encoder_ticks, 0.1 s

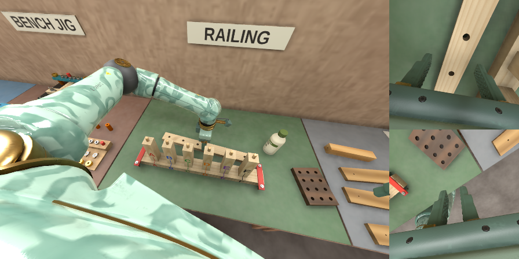R joints 97 71 -92 115 -125 109 15, 408 -348 1059, 0 0 -100, -11 -99 0, 21. L joints 86 31 -112 93 102 -76 13, 456 160 874, -1 1 -100, -96 -28 1, 72. Torso joints 387. Base. Head 28 52. Camera 116 35 1418, 55 29 -78, 47 -88 0
3148,2853,999,3354,631,3283,2223,21,3027,2402,771,3107,3208,1180,2201,72,387,0,0,2048,2366,2634

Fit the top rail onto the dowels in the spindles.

3148,2853,999,3354,631,3283,2223,21,3018,2399,772,3105,3199,1184,2181,67,387,0,0,2048,2366,2634
